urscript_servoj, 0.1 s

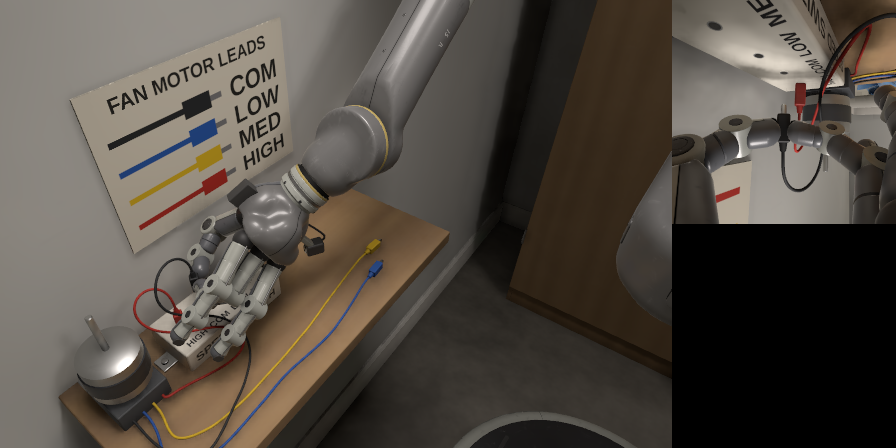R joints 28 70 51 121 -7 -25 -145, 571 338 938, 40 71 -57, -87 49 0, 5, tips 0 -15 157, 30 91 178, 0 13 159, -30 91 178. Torso joints 871. Camera 146 535 1399, 51 -57 -65, -76 -65 -3
servoj([0.4821, 1.2273, 0.8938, 2.1136, -0.1237, -0.4426, -2.5246])
rq_move(246)
set_thumb([0.000, -0.015, 0.157])
set_index([0.030, 0.091, 0.178])
set_middle([0.000, 0.013, 0.159])
set_ring([-0.030, 0.091, 0.178])
set_torso([0.871])

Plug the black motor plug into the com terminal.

servoj([0.4827, 1.2296, 0.8933, 2.1126, -0.1260, -0.4412, -2.5246])
rq_move(255)
set_thumb([0.000, -0.007, 0.153])
set_index([0.030, 0.092, 0.178])
set_middle([0.000, -0.003, 0.149])
set_ring([-0.030, 0.093, 0.177])
